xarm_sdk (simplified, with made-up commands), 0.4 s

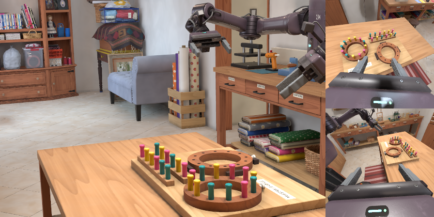R 459 -78 1149, -20 89 -40, 98 19 -5, 110. L 366 508 1094, 75 -16 -65, -16 -99 6, 69. Camera 733 1786 1303, -4 -98 -19, -100 5 -3
right.set_servo_cartesian([458.9, -78.1, 1148.8, -172.3, -65.9, 94.0])
right.set_gripper_position(850)
left.set_servo_cartesian([366.2, 508.1, 1094.0, 174.5, -49.5, -5.0])
left.set_gripper_position(534)

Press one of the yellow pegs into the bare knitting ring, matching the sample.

right.set_servo_cartesian([458.9, -78.3, 1148.7, -172.5, -65.9, 94.2])
left.set_servo_cartesian([456.3, 497.6, 1067.5, 175.0, -45.6, 4.7])
left.set_gripper_position(371)
